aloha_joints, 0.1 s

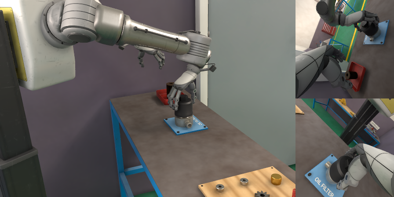R joints 62 36 -66 71 104 -99 -119, 605 -197 105, 0 1 -100, -96 27 0, 90, tips 10 -2 133, 24 104 135, 7 104 135, -12 104 131. L joints 106 41 -137 102 -2 -18 98, 679 66 232, 34 18 -92, -47 88 0, 79, tips 11 -3 134, 25 -99 135, 7 -99 136, -11 -99 131. Torso joints 796. Base. Camera -409 -979 624, 66 66 -35, 69 -72 -6
[1.848, 0.714, -2.387, 1.780, -0.040, -0.312, 1.705, 0.77, 0.011, -0.003, 0.134, 0.025, -0.099, 0.135, 0.007, -0.099, 0.136, -0.011, -0.099, 0.131, 1.073, 0.632, -1.160, 1.243, 1.823, -1.720, -2.086, 0.86, 0.010, -0.002, 0.133, 0.024, 0.104, 0.135, 0.007, 0.104, 0.135, -0.012, 0.104, 0.131, 0.796, 0.000, 0.000, 0.000]

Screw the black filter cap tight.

[1.848, 0.714, -2.386, 1.780, -0.041, -0.312, 1.705, 0.77, 0.011, -0.003, 0.134, 0.025, -0.099, 0.135, 0.007, -0.098, 0.136, -0.011, -0.099, 0.131, 1.093, 0.602, -1.187, 1.230, 1.787, -1.778, -2.188, 0.86, 0.010, -0.002, 0.133, 0.024, 0.104, 0.135, 0.007, 0.104, 0.135, -0.012, 0.105, 0.131, 0.796, 0.000, 0.000, 0.000]
